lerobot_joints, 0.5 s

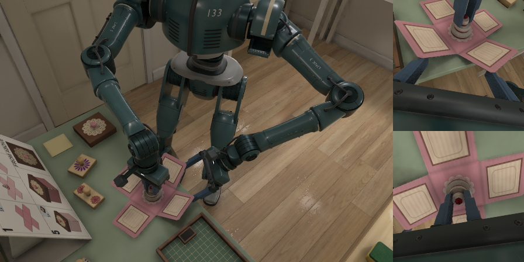R joints 80 -1 -94 53 -93 80 -112, 540 28 46, -2 2 -100, -24 -97 -2, 22. L joints 67 58 -97 109 -103 19 -9, 473 125 38, 40 -66 -63, -85 -52 1, 108. Torso joints 381. Base. Camera 953 274 839, -64 -19 -75, -33 94 5
{"right_j1.pos": 80.5, "right_j2.pos": -0.6, "right_j3.pos": -94.4, "right_j4.pos": 53.0, "right_j5.pos": -93.4, "right_j6.pos": 80.4, "right_j7.pos": -112.3, "right_grip.pos": 20, "left_j1.pos": 67.1, "left_j2.pos": 57.9, "left_j3.pos": -97.1, "left_j4.pos": 108.7, "left_j5.pos": -103.1, "left_j6.pos": 19.0, "left_j7.pos": -9.1, "left_grip.pos": 99, "t1.pos": 380.5, "forward.pos": 0.0, "left.pos": 0.0, "turn_left.pos": 0.0}

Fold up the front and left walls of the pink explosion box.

{"right_j1.pos": 80.1, "right_j2.pos": -1.8, "right_j3.pos": -95.8, "right_j4.pos": 52.3, "right_j5.pos": -94.7, "right_j6.pos": 80.2, "right_j7.pos": -111.4, "right_grip.pos": 15, "left_j1.pos": 66.0, "left_j2.pos": 55.2, "left_j3.pos": -94.8, "left_j4.pos": 107.9, "left_j5.pos": -105.8, "left_j6.pos": 16.8, "left_j7.pos": -6.0, "left_grip.pos": 59, "t1.pos": 380.3, "forward.pos": -0.2, "left.pos": -0.1, "turn_left.pos": 0.0}
